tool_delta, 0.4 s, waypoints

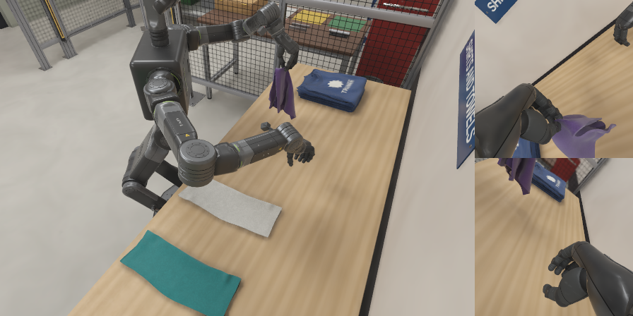R 211 778 739, 0 100 0, 68 0 73, 25, tips 15 26 124, 21 66 125, 4 67 125, -13 67 122, -28 70 109. L 205 608 1121, 0 100 0, -89 0 46, 0, tips 12 -36 124, 22 -49 125, 4 -51 126, -13 -47 121, -28 -49 110. Base. Camera 1761, 0 72 69, 100 0 0

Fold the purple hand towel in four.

R500500500500500500499t500500501i500500500m500500500r500501500l500500500 L500500500t509458476i496524486m502514492r500500500l500500500 B500500500
